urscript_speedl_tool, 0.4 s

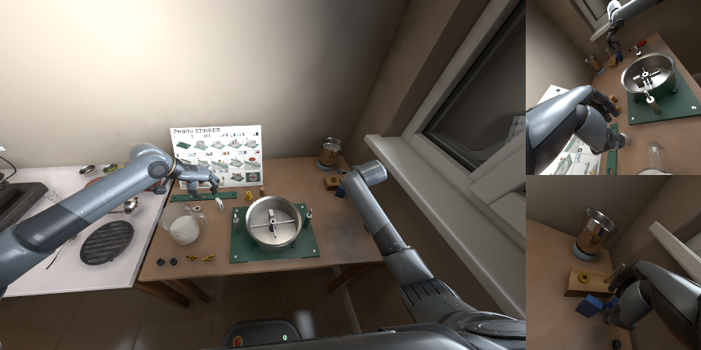R 393 590 516, 3 100 8, 47 -9 88, 34, tips 17 22 123, 26 72 125, 6 72 124, -13 40 66. L -202 492 387, 1 100 0, -87 1 -48, 34, tips 16 -21 124, 26 -72 125, 6 -72 125, -13 -41 66. Base. Head -4 46. Camera 698, 0 72 69, 100 0 0

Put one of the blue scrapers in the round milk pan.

speedl(in_tool([0.011, -0.001, 0.012, 0.00, 0.00, 0.00]), a=5) # right
rq_move(166) # right
set_thumb([0.000, 0.000, 0.000]) # right
set_index([0.000, 0.000, 0.000]) # right
set_middle([0.000, 0.000, 0.000]) # right
set_ring([0.000, 0.000, 0.000]) # right
speedl(in_tool([0.000, 0.000, 0.000, 0.00, 0.00, 0.00]), a=5) # left
rq_move(166) # left
set_thumb([0.000, 0.000, 0.000]) # left
set_index([0.000, 0.000, 0.000]) # left
set_middle([0.000, 0.000, 0.000]) # left
set_ring([0.000, 0.000, 0.000]) # left
set_base([0.000, 0.000, 0.000])
set_head([0.00, 0.00])
